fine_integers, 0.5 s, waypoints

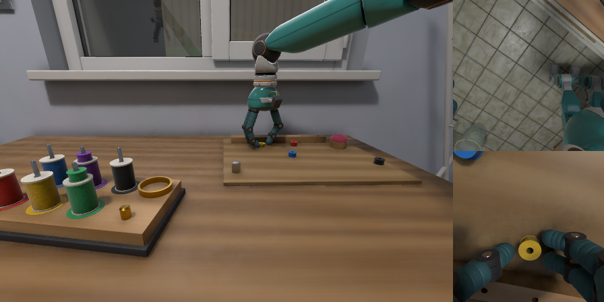R 573 -444 29, -1 -2 -100, 30 95 -2, 25, tips 0 -22 146, 12 20 146, -12 21 147. L 370 379 480, 0 0 -100, 0 -100 0, 126, tips 0 75 145, 12 -74 147, -12 -74 147. Base. Head -34 20. Camera 174 -52 196, 78 -53 -34, -56 -83 0
57294,-44429,2894,-4732,-31029,257,2505,0,-2161,14556,1151,2035,14647,-1151,2074,14663,36950,37949,47992,-31414,-10,23,12610,0,7515,14544,1151,-7409,14653,-1152,-7409,14653,0,0,0,-5926,3469

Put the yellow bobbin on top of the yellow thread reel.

57294,-44429,2494,-4590,-31128,199,1559,0,-1661,14556,1152,1571,14621,-1151,1602,14626,36962,37952,48077,-31417,-5,-2,12610,0,7515,14544,1151,-7409,14653,-1152,-7409,14653,-1,-10,-2,-5915,3466
